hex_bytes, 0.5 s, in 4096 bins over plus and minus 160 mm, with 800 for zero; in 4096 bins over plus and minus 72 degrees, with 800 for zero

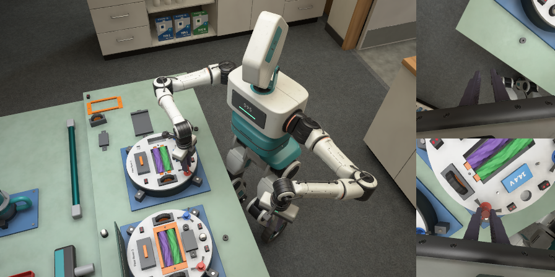R -108 1304 923, 0 100 1, 48 -1 88, 20. L 237 1233 598, 0 100 0, -86 0 52, 25. Base. Camera 1440, -1 77 64, 100 1 0

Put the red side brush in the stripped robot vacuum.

7F68028598028007F2FFF800800800800800800CDA800800800
